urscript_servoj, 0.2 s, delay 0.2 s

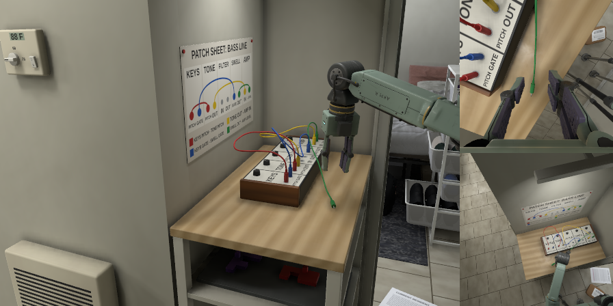R joints -118 100 68 119 69 98 31, 460 323 105, 10 -4 -99, -59 -81 -3, 41. Torso joints 610. Base. Camera -148 1173 484, 74 -59 -32, -63 -78 -3
servoj([-2.0641, 1.7419, 1.1933, 2.0684, 1.2008, 1.7127, 0.5479])
rq_move(167)
set_torso([0.610])
set_base([0.000, 0.000, 0.0000])

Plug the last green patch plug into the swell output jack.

servoj([-2.0627, 1.8217, 1.3314, 2.1028, 1.3140, 1.6879, 0.6869])
set_base([0.000, 0.000, -0.0001])
